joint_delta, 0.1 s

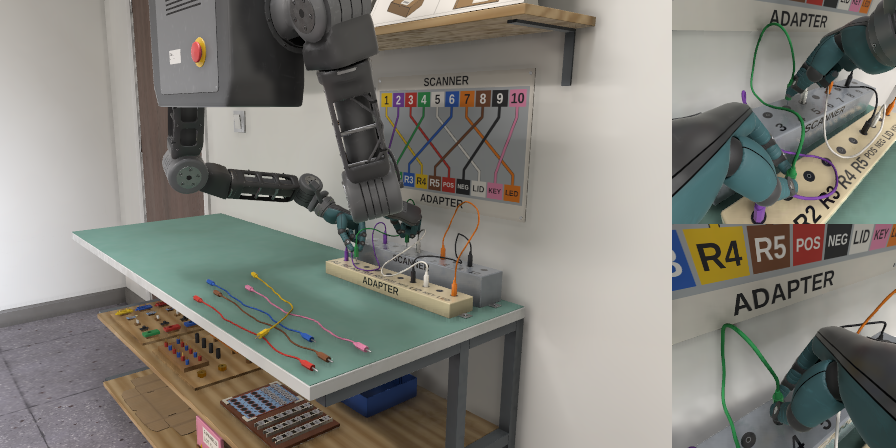R joints 19 -1 -55 79 -32 -73 123, 535 62 118, 44 37 -82, 64 -77 0, 0, tips 15 36 124, 16 58 126, 7 45 66, -10 42 58. L joints -3 23 -10 88 72 -58 -20, 437 158 78, -27 -59 -76, -91 41 0, 0, tips 15 -36 124, 16 -58 126, 6 -44 66, -10 -42 58. Torso joints 526. Base. Camera -510 -971 444, 60 77 -20, 79 -61 0

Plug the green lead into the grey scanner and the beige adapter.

R500499500491498507505499t500505499i501491498m500500500r500500500 L501498499492502503492500t500494499i501507498m500500500r500500499 B500500500
